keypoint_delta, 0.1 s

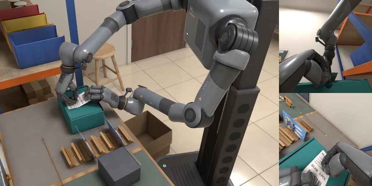R -270 783 991, 34 93 14, -71 35 -61, 0, tips 16 40 122, 24 50 123, 6 48 123, -13 50 120. L -207 768 1019, -96 21 17, 26 89 39, 14, tips 16 -31 123, 25 -62 124, 6 -61 124, -13 -40 66. Base. Camera 1677, 2 60 80, 100 -3 0

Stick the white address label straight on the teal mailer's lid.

R499506502501499500501499500t500502499i500505502m500504502r500502501 L510503506502506503499495498t500506500i500500500m500500501r500500500 B500500500
